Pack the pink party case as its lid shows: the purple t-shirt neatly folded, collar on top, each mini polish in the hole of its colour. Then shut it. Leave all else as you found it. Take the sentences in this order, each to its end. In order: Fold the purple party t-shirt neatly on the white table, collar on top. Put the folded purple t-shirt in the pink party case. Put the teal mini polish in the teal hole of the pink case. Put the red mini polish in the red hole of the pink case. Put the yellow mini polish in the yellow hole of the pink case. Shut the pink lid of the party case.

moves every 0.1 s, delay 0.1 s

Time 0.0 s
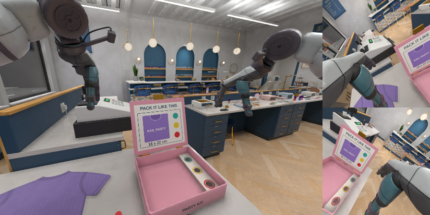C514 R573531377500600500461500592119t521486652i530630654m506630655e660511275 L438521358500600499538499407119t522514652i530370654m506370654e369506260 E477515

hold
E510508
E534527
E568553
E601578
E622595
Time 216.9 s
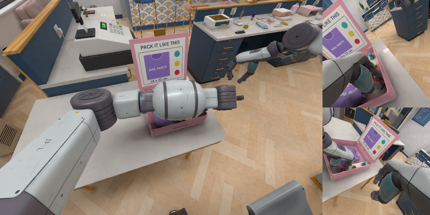C551 R595601381500600500423500564025t521535654i530581655m506581654e669534268 L550638356500600500534500406011t522459654i530430655m506427655e445580313 E480552

L500505500
hold
hold
L499502500t500494498m500504498
Lt500498500i500501500m500501500
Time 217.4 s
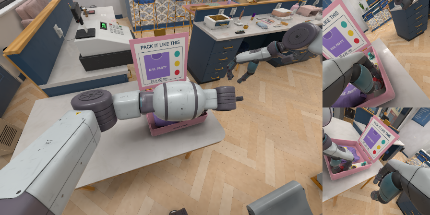C551 R595601381500600500423500564025t521535654i530581655m506581654e669534268 L550638357500600500534500406010t522459654i530430655m506427655e445580313 E480552

Lt500501500i500499500m500499500
hold
Lt500501500i500499500m500499500
Lt500501500i500499500m500499500
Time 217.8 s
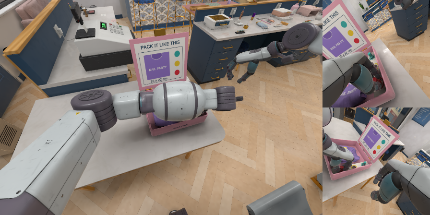C551 R595601381500600500423500564025t521535654i530581655m506581654e669534268 L550639356500600500534500406014t522461654i530428655m506425655e445580313 E480552

L500500500t500503500i500497500m500497500
Lt500506499i500491499m500494499
Lt500504499
Lt500501500i500494500m500497500
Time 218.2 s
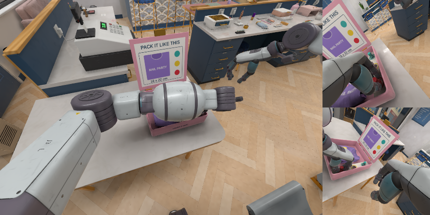C551 R595601381500600500423500564025t521535654i530581655m506581654e669534268 L550639356500600500534500406022t522465653i530423654m506422655e445581313 E480552

Li500499501
L500499500t499498500
L500498500m500501500
L500497500
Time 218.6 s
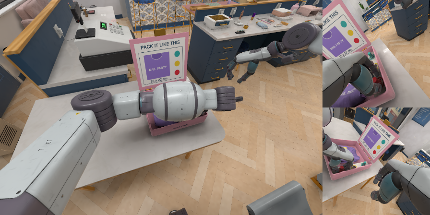C551 R595601381500600500423500564025t521535654i530581655m506581654e669534268 L550638356500600500534500406024t522464653i530420655m506420655e445580313 E480552

L500496500
L500495500m500500499
L500493500
L500492500i500499500
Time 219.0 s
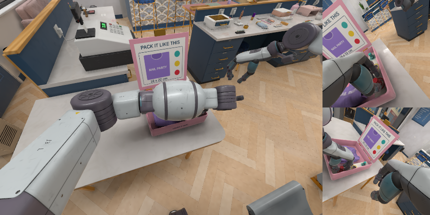C551 R595601381500600500423500564025t521535654i530581655m506581654e669534268 L550637356500600500534500406023t521464653i530421655m506421654e445580313 E480552

L500491500
L500489500t500501500m500499500
L499486500e499491504
L498483500t500502500i500499499m500498500
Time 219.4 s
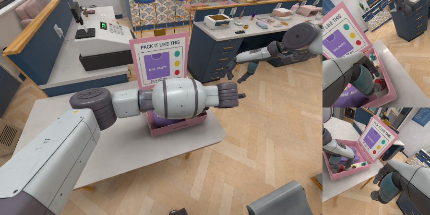C551 R595601381500600500423500564025t521535654i530581655m506581654e669534268 L550633356500600500534500406024t521464653i530420655m506420654e445578314 E480552

L495480501
L493480501500501500500
L490483501500502500500i500499500
L485488499500504500500t500501500i500499500m500499500
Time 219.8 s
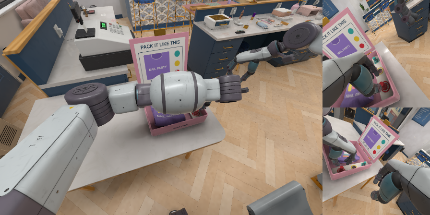C551 R595600381500600500423500564025t521535654i530581655m506581654e669534268 L548624357500600500533500406026t521466653i530419654m506418654e442574315 E480552

L480491497500507499500e471492499
L473492495500509499500i500499500e462492496
L466493494500509499500e455493493
L460494493499509498500t501501500i500499500m500499500e449495489
